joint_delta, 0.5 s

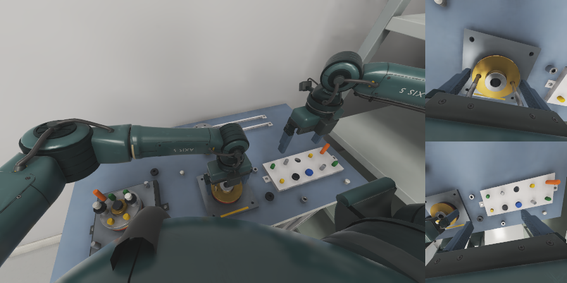R joints 109 87 -110 127 -89 89 -140, 327 -361 170, -1 0 -100, 0 -100 0, 105. L joints 79 -12 -102 83 -99 79 -84, 329 -146 45, 0 0 -100, -1 -100 0, 107. Torso joints 462. Base. Camera 104 -25 528, 64 -21 -74, -32 -95 0

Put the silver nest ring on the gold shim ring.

R494483498496494487512505 L536509533527528530508499 B500500500
